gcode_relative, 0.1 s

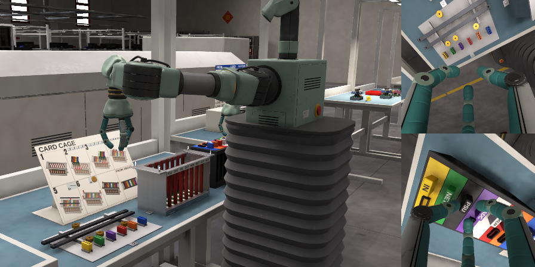R 474 -409 215, 0 1 -100, 1 100 1, 30, tips 0 -23 147, 20 12 146, -20 12 146. L 408 408 315, 0 0 -100, 0 -100 0, 34, tips 0 25 147, 21 -12 147, -22 -12 147. Base. Camera -562 1376 627, 55 -81 -20, -83 -56 2

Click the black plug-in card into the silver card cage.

T1 G91 G1 X-0.6 Y-0.2 Z-1.6 A0.0 B0.0 C0.0 S30.7
T2 G91 G1 X0.0 Y0.0 Z0.0 A0.0 B0.0 C0.0 S33.7
